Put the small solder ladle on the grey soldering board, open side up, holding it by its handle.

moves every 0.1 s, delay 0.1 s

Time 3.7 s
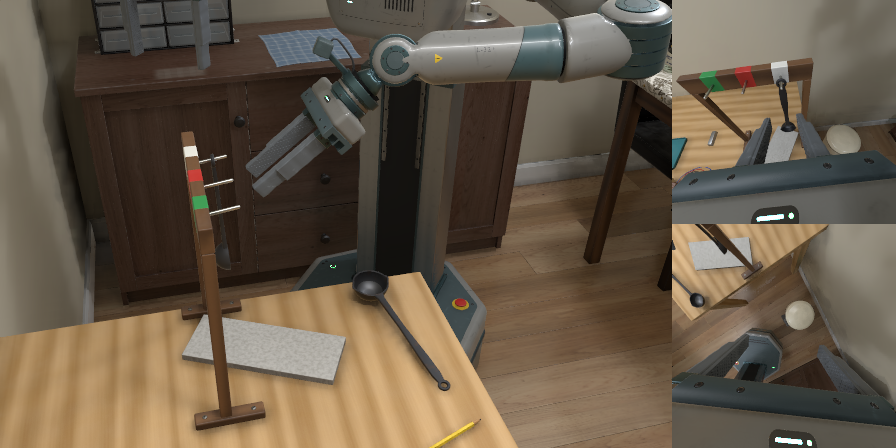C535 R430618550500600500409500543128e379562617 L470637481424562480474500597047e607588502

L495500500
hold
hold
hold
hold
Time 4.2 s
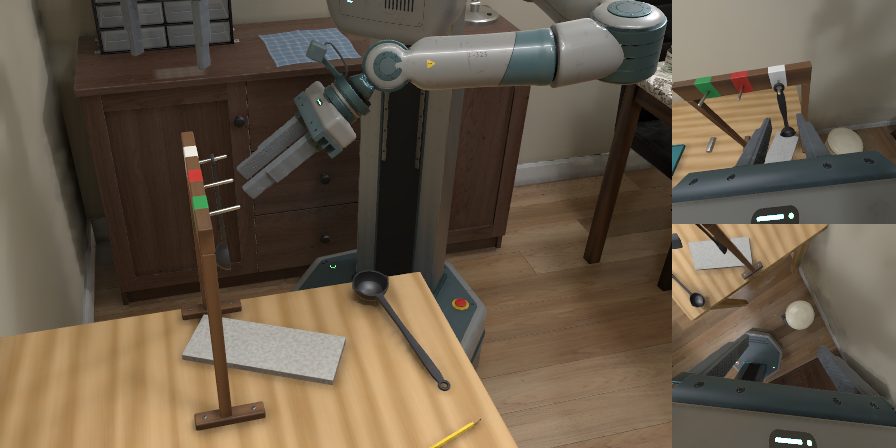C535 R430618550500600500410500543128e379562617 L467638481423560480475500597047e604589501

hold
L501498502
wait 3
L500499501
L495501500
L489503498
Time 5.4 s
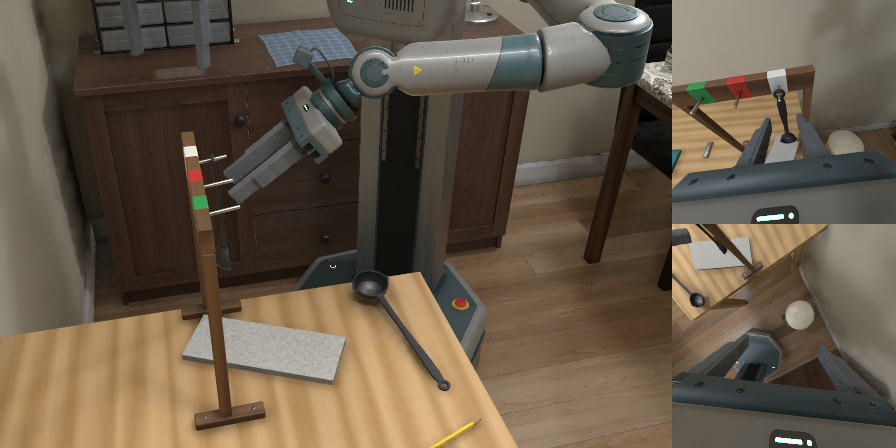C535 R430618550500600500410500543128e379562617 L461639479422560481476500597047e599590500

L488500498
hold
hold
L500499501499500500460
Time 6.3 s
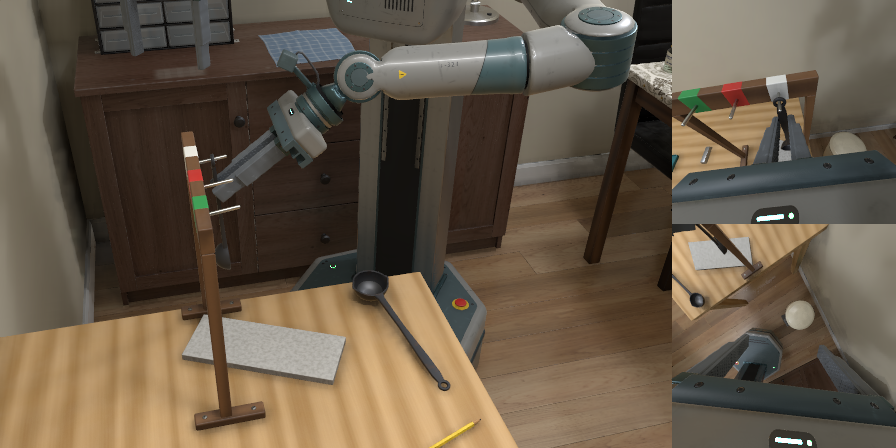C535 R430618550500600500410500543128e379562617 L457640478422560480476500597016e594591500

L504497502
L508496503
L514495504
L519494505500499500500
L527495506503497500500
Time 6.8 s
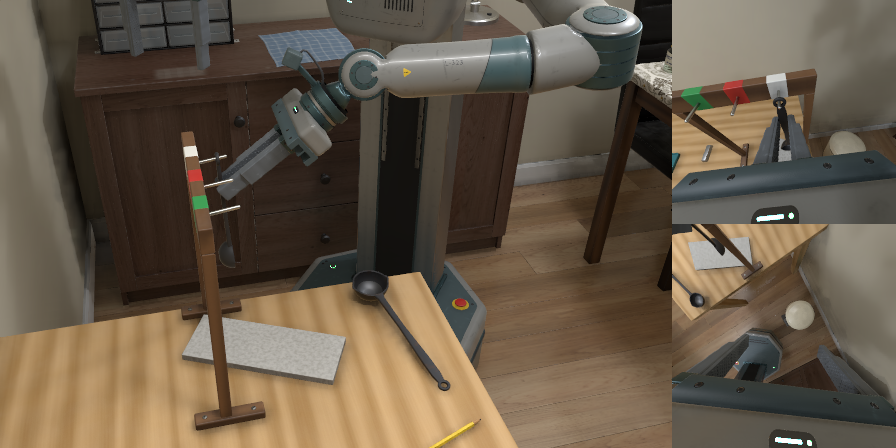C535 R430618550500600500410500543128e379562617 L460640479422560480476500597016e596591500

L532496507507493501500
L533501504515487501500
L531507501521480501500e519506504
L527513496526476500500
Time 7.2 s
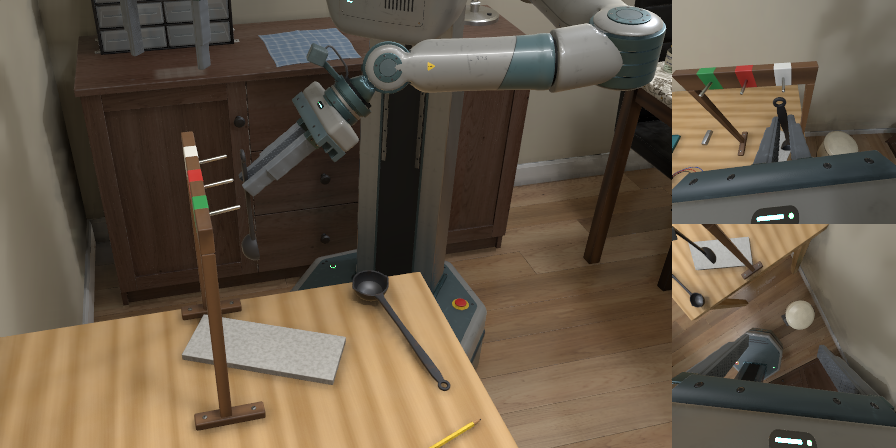C535 R430618550500600500410500543128e379562617 L469639480424562479467491594016e604592501

L523518493528473500500
L520522491529473500500
L518524490530472501500
L516526490530472501500
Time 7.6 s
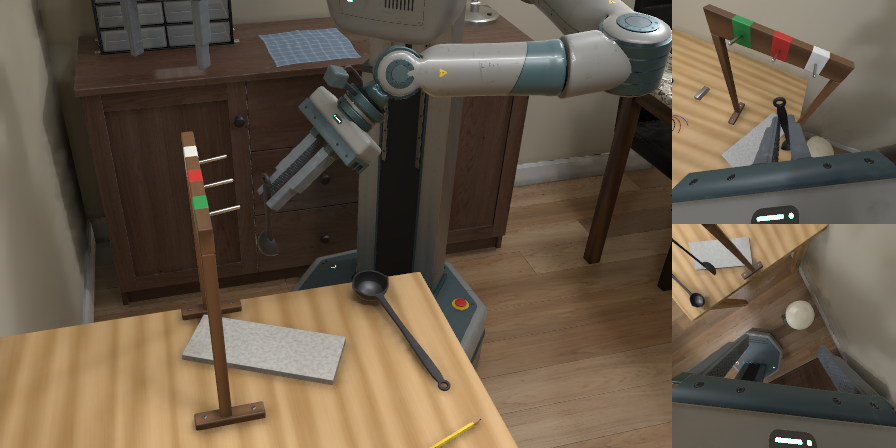C535 R430618550500600500410500543128e379562617 L476645478430568478442464573016e608594502

L515527489529472501500
L513528489529472500500e495514501
L511528489529472500500e491512500
L510529490529472500500e491512500
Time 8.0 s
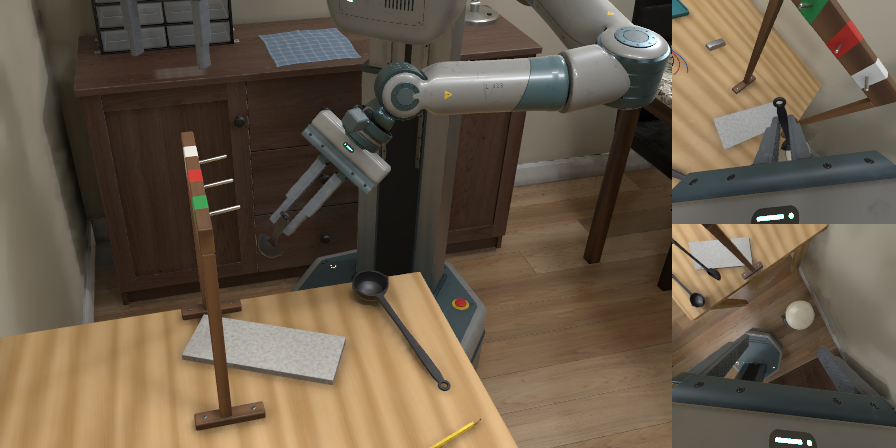C535 R430618550500600500409500543128e379562617 L481654474436574481425445537016e608599503

L509529490529472500500
L508529490530472501500
L507529491530472501500
L507529491530472501500
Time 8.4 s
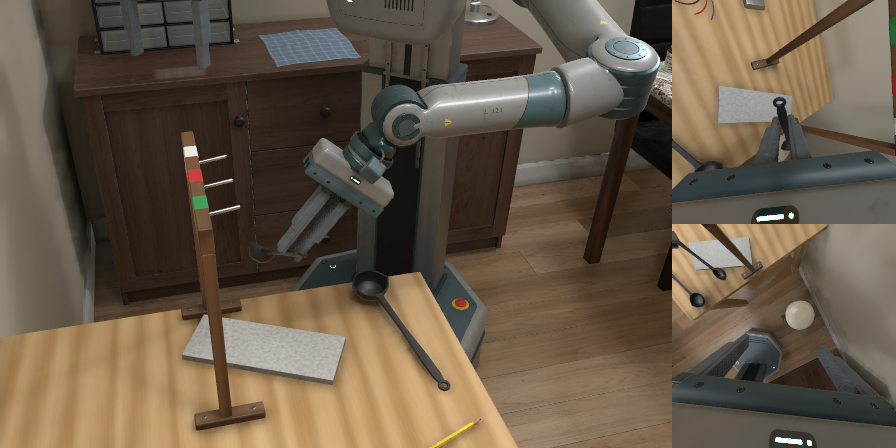C535 R430618550500600500410500543128e379562617 L484664470441579487421440493016e606603503

L506530493529472501500
L505529493529472501500
L504530494529472500500
L502529494529472500500e483517502
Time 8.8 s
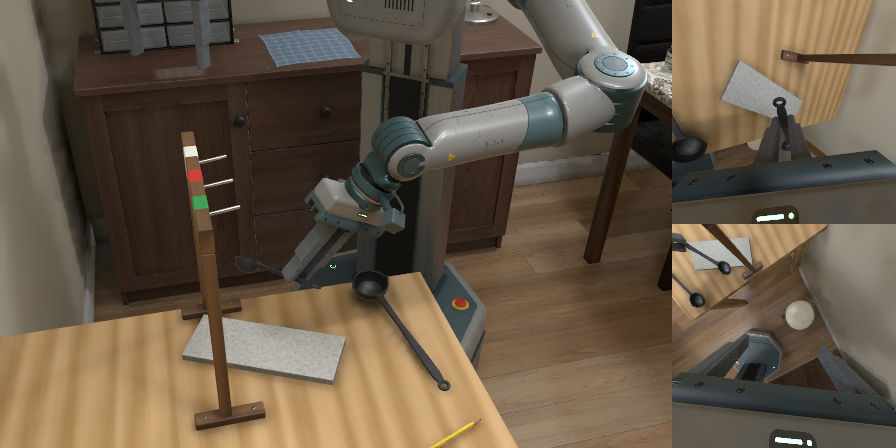C535 R430618550500600500410500543128e379562617 L485674468442582496430449450016e603609504

L501529495529472501500e482517502
L500529495529472501500
L499529496529473501500
L497526497528474501500
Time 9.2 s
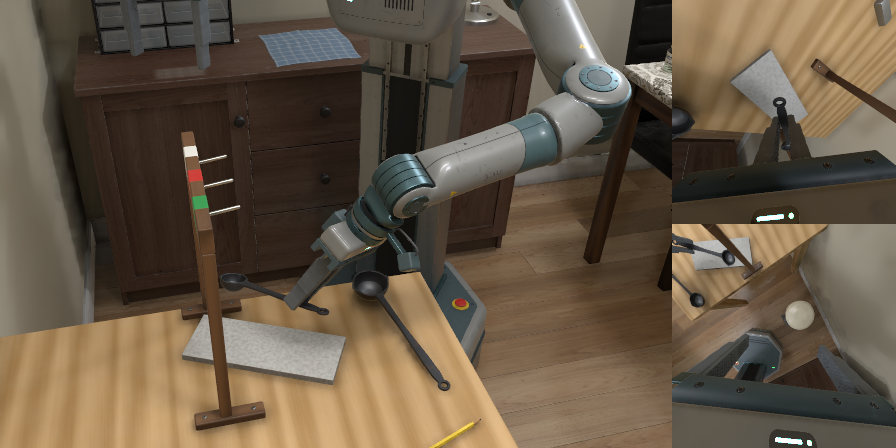C535 R430618550500600500410500543128e379562617 L485684466442581505452471418016e598615505

L496524498525476501500
L495521498519481501500
L495519499513487500500
L496512499507493500500
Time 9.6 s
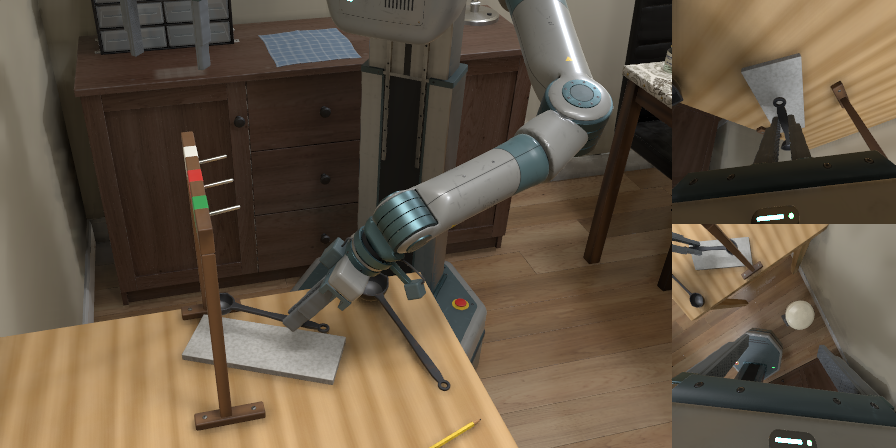C535 R430618550500600500410500543128e379562617 L484692464439578512475495403016e593621506

L498505500
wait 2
L500498501500500501500
hold
L500498501501500501500
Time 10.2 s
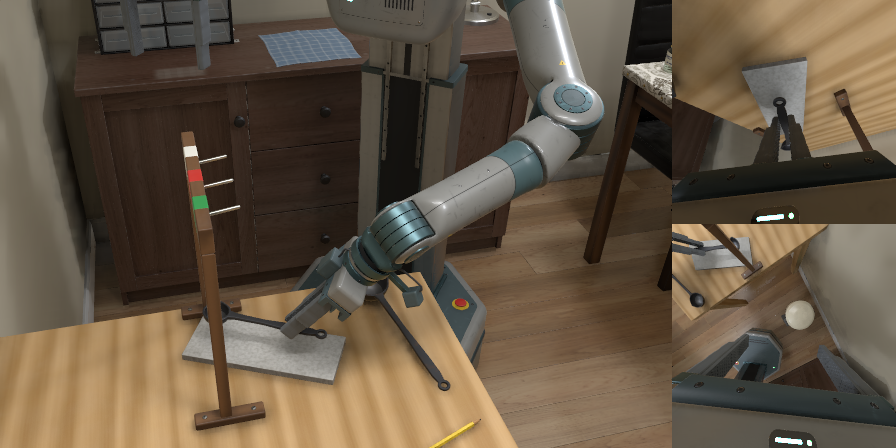C535 R430618550500600500410500543128e379562617 L483695464439578512479499402016e591623507

hold
hold
hold
L501506502
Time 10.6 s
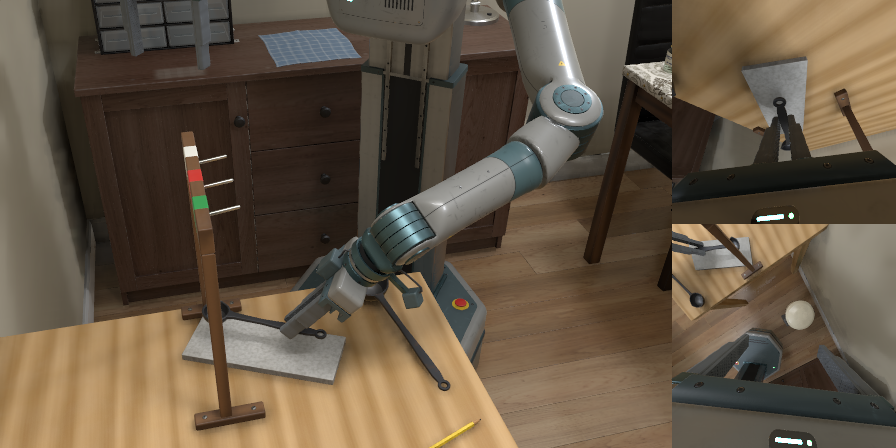C535 R430618550500600500410500543128e379562617 L483695464438578513479500402016e590623507

L500514502
L500521502
L500523501
L501520501
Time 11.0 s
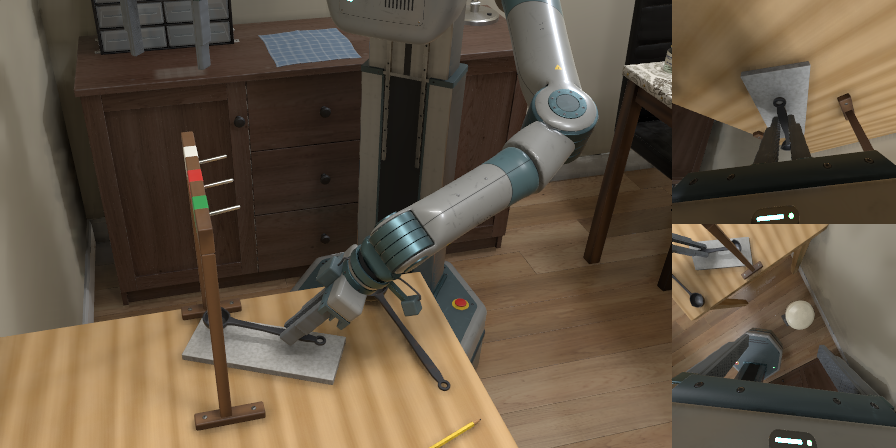C535 R430618550500600500410500543128e379562617 L483699464438578513479500402016e589625508

L501515501
L500507501
hold
hold
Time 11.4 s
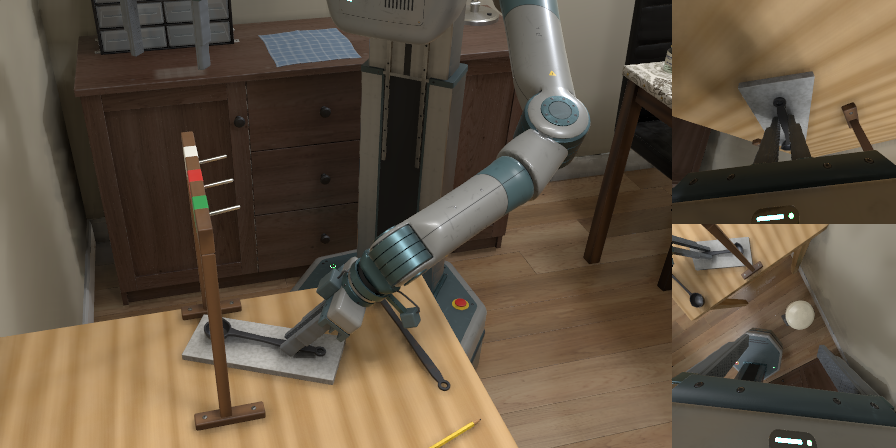C535 R430618550500600500410500543128e379562617 L483704464438578513479500402016e587629509

hold
L501499501500501500524
hold
hold
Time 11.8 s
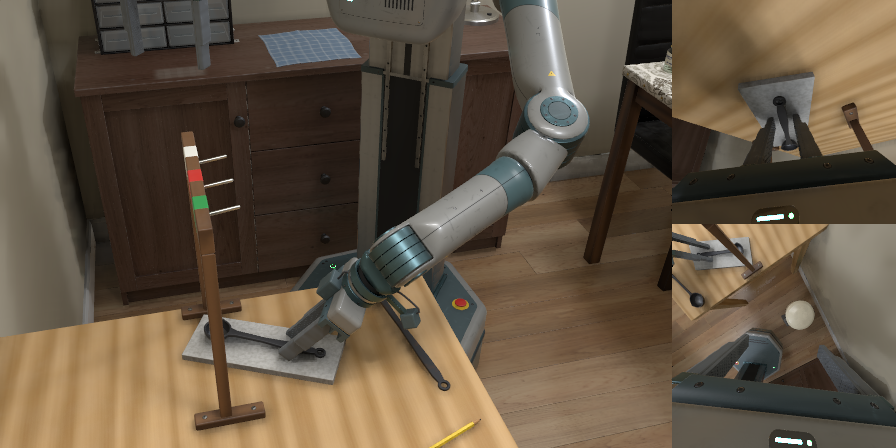C535 R430618550500600500410500543128e379562617 L483705464438578513478500402040e587629509

hold
L502496501
L505490501e503493497
L510480501
L517470501
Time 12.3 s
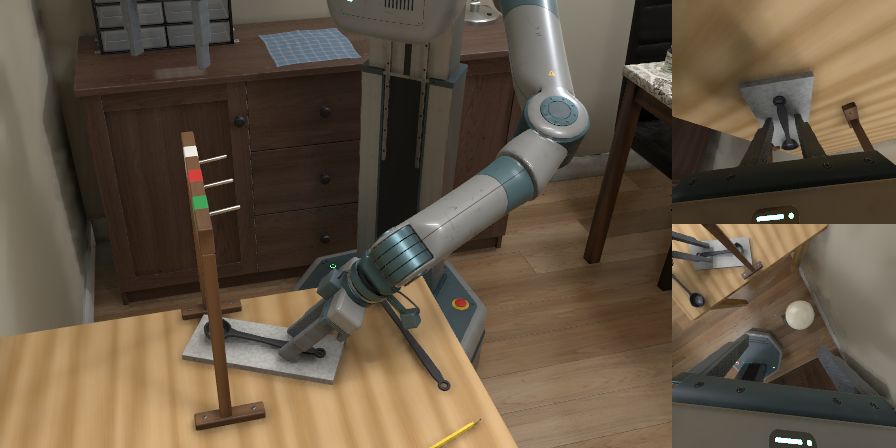C535 R430618550500600500410500543128e379562617 L483704464438578514478500403040e587628509

L525461502500500500511
L534454502
L538453504500500500509
L538455504
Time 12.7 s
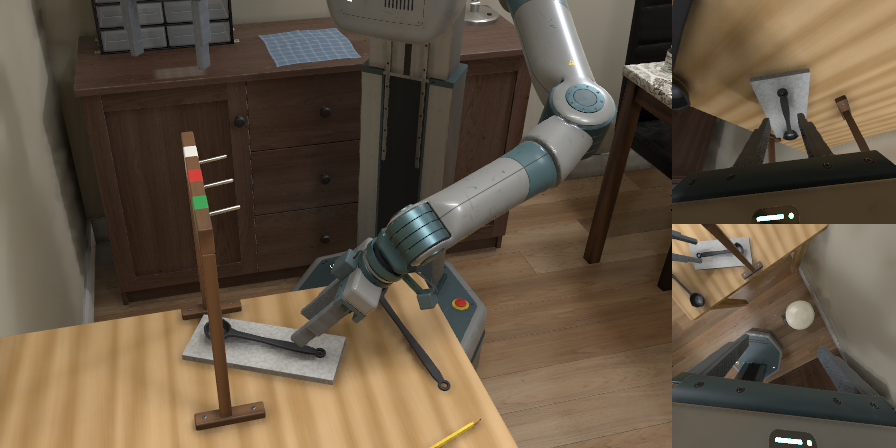C535 R430618550500600500410500543128e379562617 L490693464439578513478499402051e597622507

L534463505500500500510
L526471504e525483500
L517480503
L509489503
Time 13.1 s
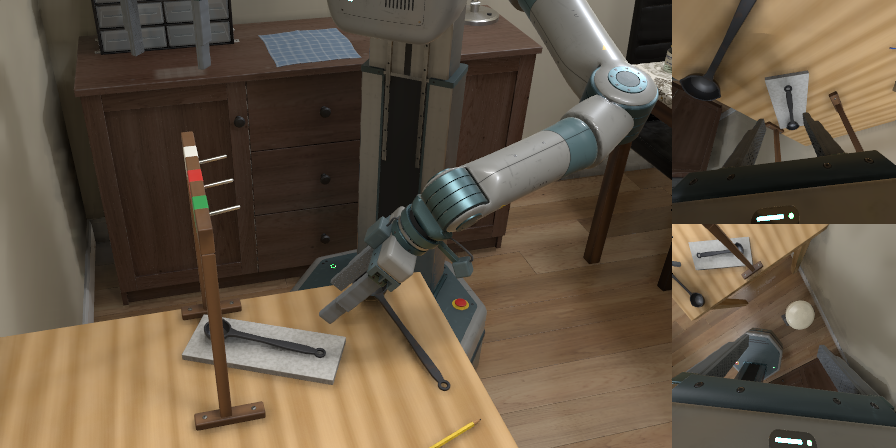C535 R430618550500600500410500543128e379562617 L501681465438578512479499402070e611616507

hold
hold
hold
hold
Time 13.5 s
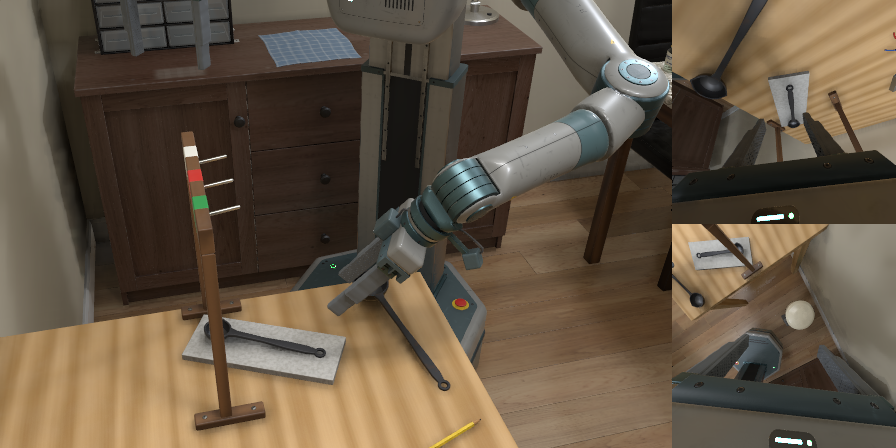C535 R430618550500600500410500543128e379562617 L503678466438578513478499402070e613613507

hold
hold
hold
L501499501
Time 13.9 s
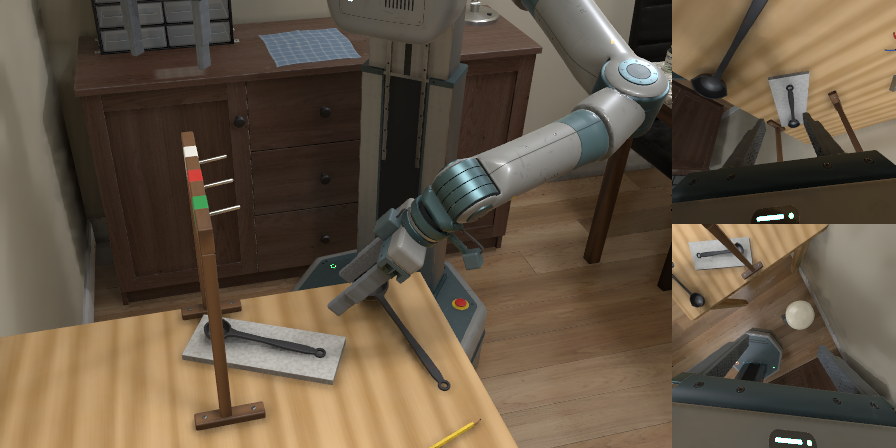C535 R430618550500600500409500543128e379562617 L503678466438578513478499402070e613613507

hold
hold
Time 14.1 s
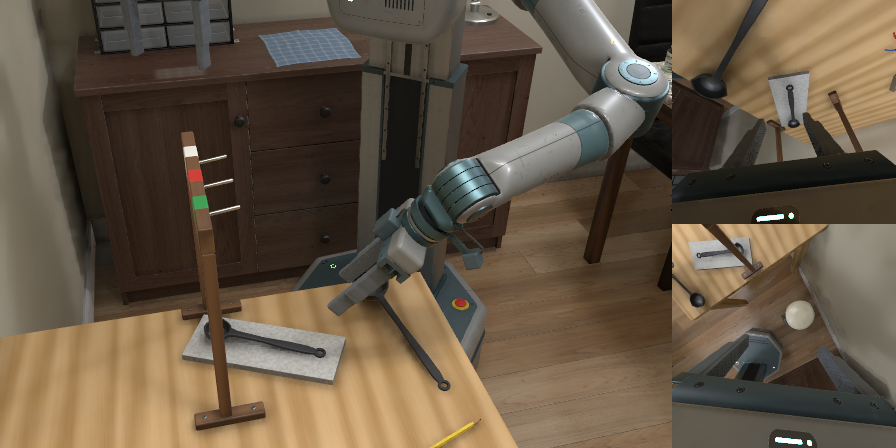C535 R430618550500600500409500543128e379562617 L503678466438578513478499402070e613613507

hold
L500499501
done
